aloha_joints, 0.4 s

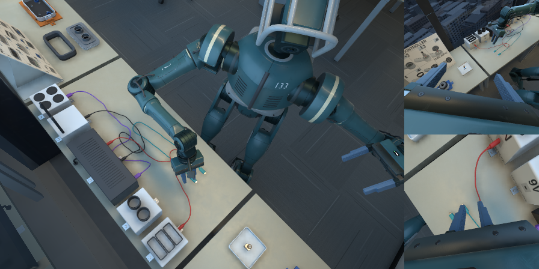R joints 62 37 -67 110 -115 84 15, 460 -83 100, 21 26 -94, 78 -63 0, 28. L joints -11 69 69 122 -59 95 -37, 306 359 403, 57 -60 -56, -82 -45 -35, 110. Torso joints 331. Base. Camera 760 -4 1038, -46 -11 -88, -45 88 12
[-0.185, 1.198, 1.197, 2.125, -1.025, 1.654, -0.648, 1.00, 1.076, 0.639, -1.165, 1.918, -2.004, 1.459, 0.263, 0.25, 0.331, 0.000, 0.000, 0.000]

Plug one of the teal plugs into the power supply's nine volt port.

[-0.186, 1.199, 1.196, 2.125, -1.025, 1.654, -0.648, 1.00, 1.029, 0.742, -1.183, 1.977, -1.888, 1.400, -0.117, 0.25, 0.331, 0.000, 0.000, 0.000]
